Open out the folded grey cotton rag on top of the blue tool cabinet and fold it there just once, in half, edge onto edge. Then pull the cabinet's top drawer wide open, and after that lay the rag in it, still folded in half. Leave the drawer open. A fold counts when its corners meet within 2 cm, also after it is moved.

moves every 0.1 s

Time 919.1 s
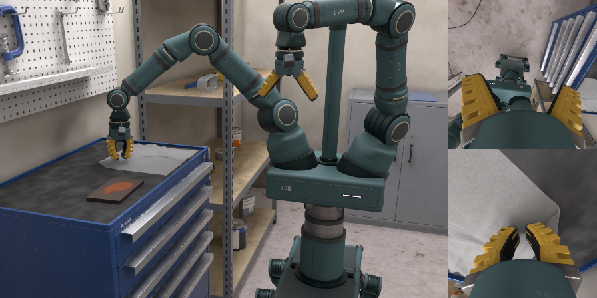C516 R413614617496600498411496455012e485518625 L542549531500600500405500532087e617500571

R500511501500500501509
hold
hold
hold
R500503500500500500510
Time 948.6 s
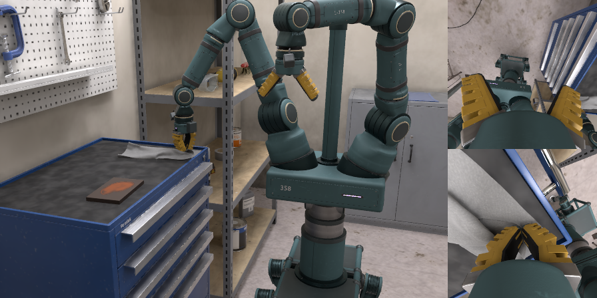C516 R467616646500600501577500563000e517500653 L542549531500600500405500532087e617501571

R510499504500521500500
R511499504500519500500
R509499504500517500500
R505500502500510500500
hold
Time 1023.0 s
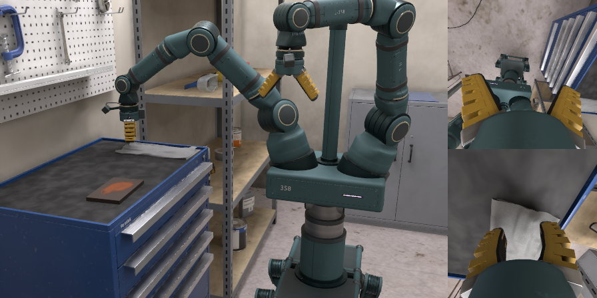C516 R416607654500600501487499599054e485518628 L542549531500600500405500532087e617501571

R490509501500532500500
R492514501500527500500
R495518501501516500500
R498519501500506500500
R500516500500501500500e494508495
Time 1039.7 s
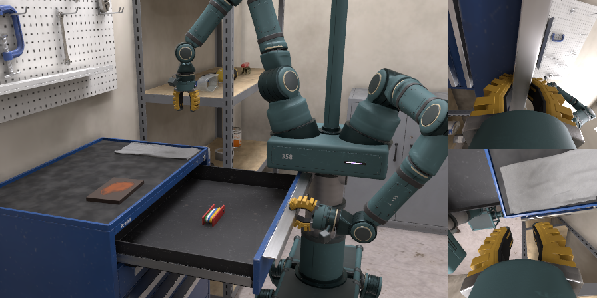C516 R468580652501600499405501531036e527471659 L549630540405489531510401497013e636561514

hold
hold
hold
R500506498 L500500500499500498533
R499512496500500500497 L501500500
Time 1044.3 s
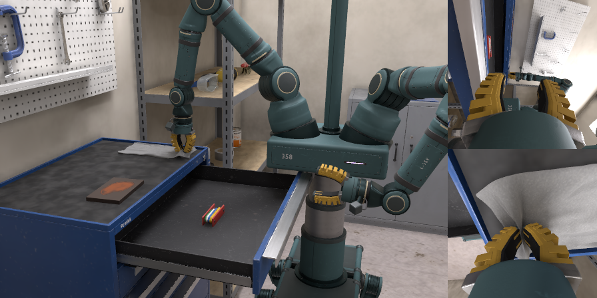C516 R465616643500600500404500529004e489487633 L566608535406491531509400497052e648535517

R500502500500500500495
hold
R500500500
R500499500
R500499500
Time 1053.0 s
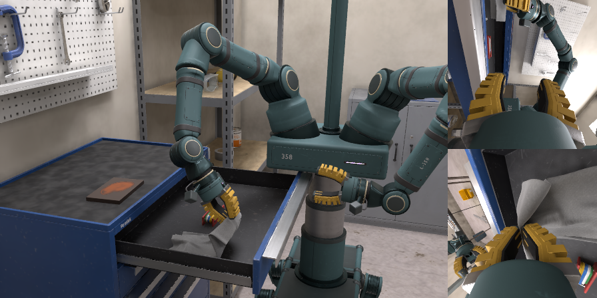C516 R507623514556581482423559525001e487518578 L566608535406491531509400497052e648535517

R525523492498500496500
R523522492498501496500
R521522493499501497500
R516522495499500498500
R507518497500500500500
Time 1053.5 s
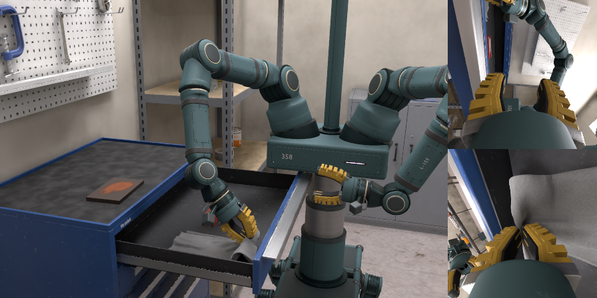C516 R517635511560577480427563524001e486529573 L566608535406491531509400497052e648535517

R497515501501500502500
R492512503501500504500
R492512503501500505500
R493510502503500509500
R495507502505500514500
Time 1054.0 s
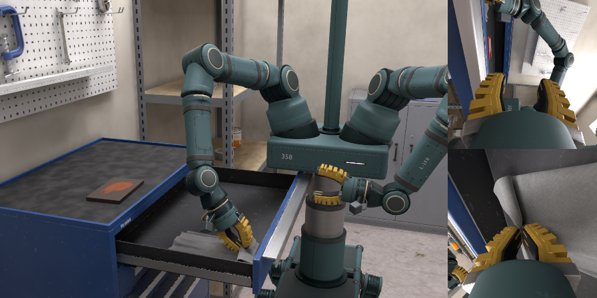C516 R514641512551584484420554527001e488532570 L566608535406491531509400497052e648535517

R499504501505500517500
R499503500505500517500
R499504500506500517500
R499503500506500516500
R500502500504500511500
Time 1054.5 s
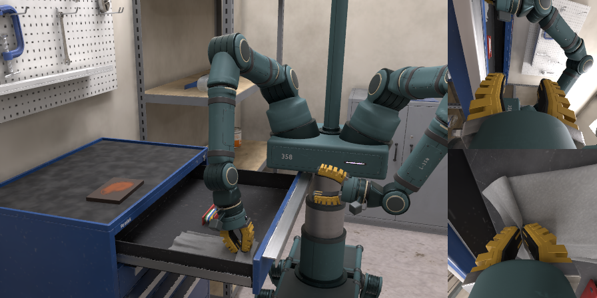C516 R513643512525597492408526530001e506523560 L566608535406491532509400497052e648535517

hold
hold
hold
hold
R501500500501500502500
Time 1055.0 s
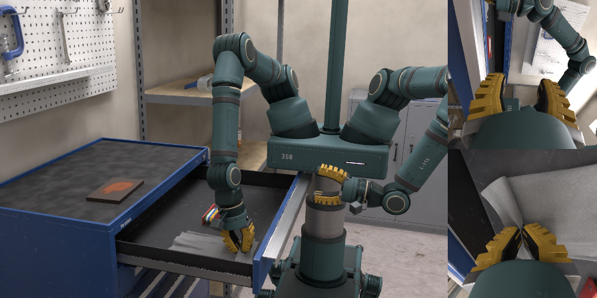C516 R513643512523597493408524531001e509523558 L566608535406491531509400497052e648535517

R501501500503500508500
R501502500504500514500
R503501499505500516500
R502502499504500514500
R500503499503500508500
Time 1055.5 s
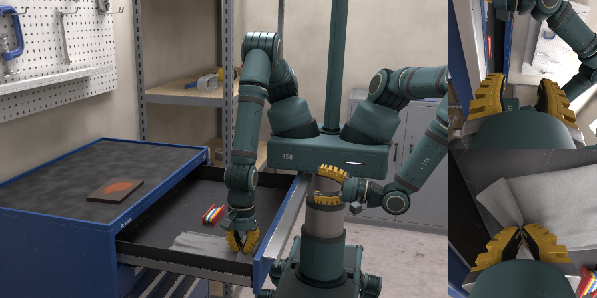C516 R514643512501600500405501531001e526521552 L566608535406491532509400497052e648535517

R499504500501500503500
R500500500500500499500
hold
hold
hold
hold
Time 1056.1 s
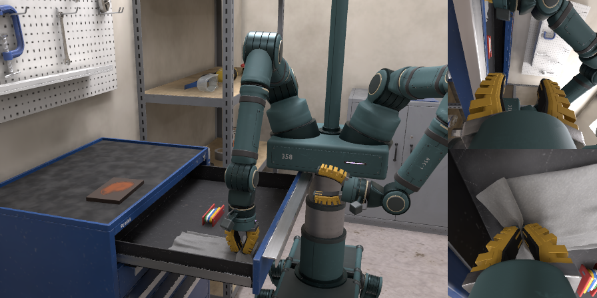C516 R514643512502600500405502532001e527521552 L566608535406491531509400497052e648535517

hold
R499501500500499502511
R499502500500499503520
R498502501
R495501502500500501528
R494501502
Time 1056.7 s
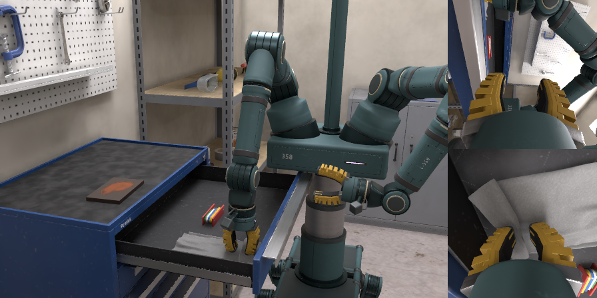C516 R513643512499600500405499531029e529521551 L566608535406491531509400497052e648535517

R494501502500500500506
R494501502
R495501502
R495501502
R495500502
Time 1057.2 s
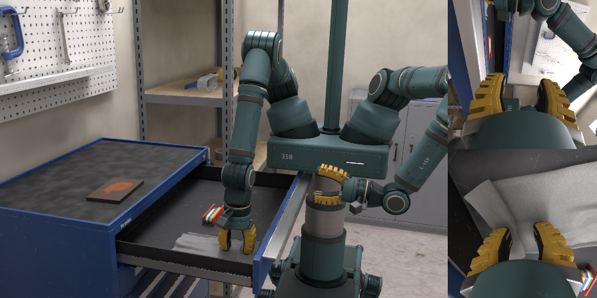C516 R510643513499600499405499531037e527521552 L566608535406491531509400497052e648535517

R497492501
R498481501501501501500
R498471501500506500500
R495469501500513500504
R489477502500523500500
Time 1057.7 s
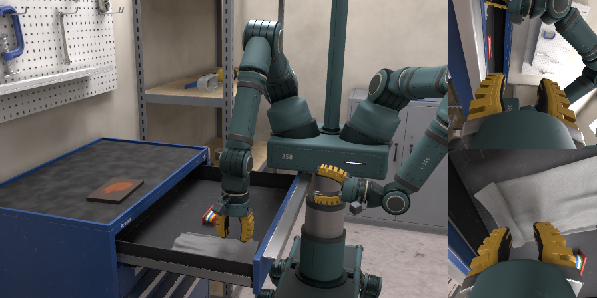C516 R508633514499600500408499539037e528513556 L566608535406491531509400497052e648535517

R485486503500532500507
R482492504500537500500
R482494503500537500500
R482495503500536500500
R481494504499538500506
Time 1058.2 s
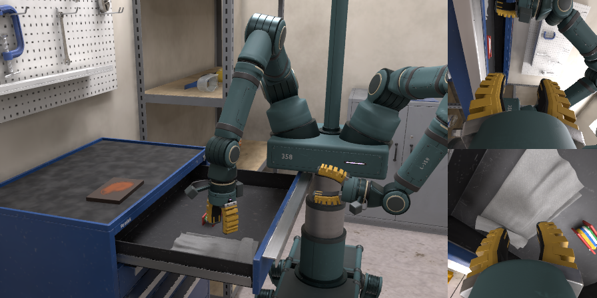C516 R501628515499600500443499582046e529511556 L566608535406491531509400497052e648535517

R482494504499537500500
R482494504499537500500
R483494503500536500500
R483494503500535500504
R487496502500527500500
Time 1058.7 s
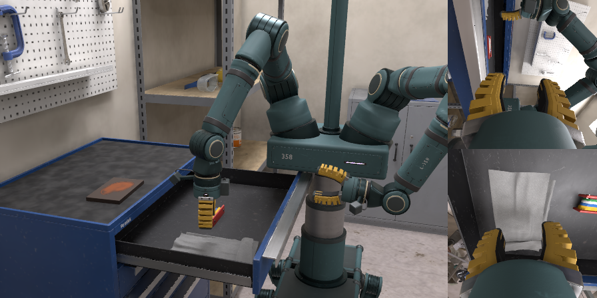C516 R490624517499600500513500599059e531512556 L566608535406491531509400497052e648535517

R490498502500520501500
R496499501500510501500
hold
hold
hold
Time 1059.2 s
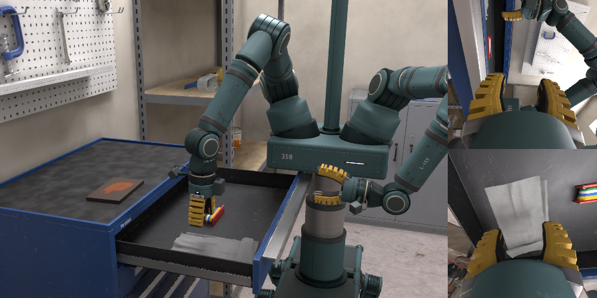C516 R488624518498600500531500595059e532512555 L566608535406491531509400497052e648535517

R502502500500494500495
R505503500500486500488
R508506501500478499500e497500501
R509507501501471500480e496500501
R511509500501467500500e494500501
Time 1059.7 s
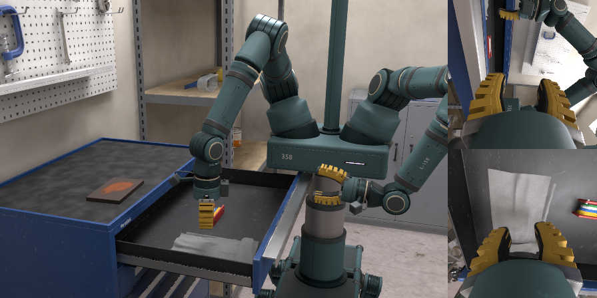C516 R491626518498600500495500600040e530512556 L566608535406491531509400497052e648535517

R512509499500466500491
R512510500500465500500
R513509501501464500491
R513508500501465500500
R513509500500464500490
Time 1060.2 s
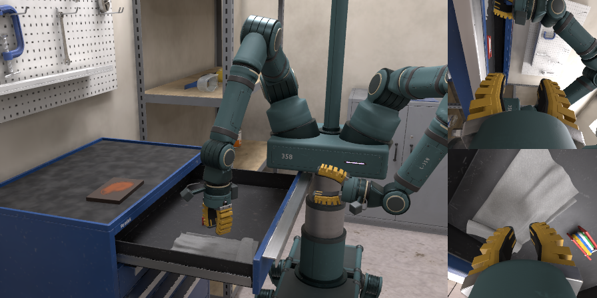C516 R498631518498600500437499577021e527512556 L566608535406491531509400497052e648535517

R512510500500465500500
R511510500501465500493
R511514500501468500500
R509519500500474500500
R505521500500485500500
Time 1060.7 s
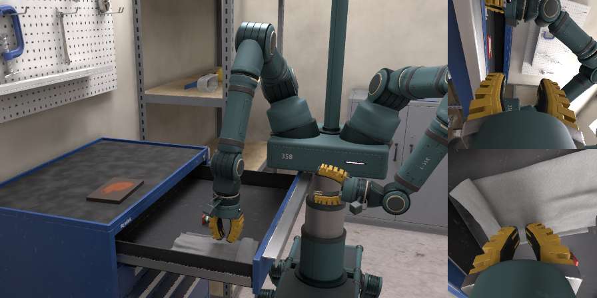C516 R503639518498600500405498532012e523515556 L566608535406491531509400497052e648535517

R501519500500495500500
R500514500
R499510501
R494505502500500500497
R489502504
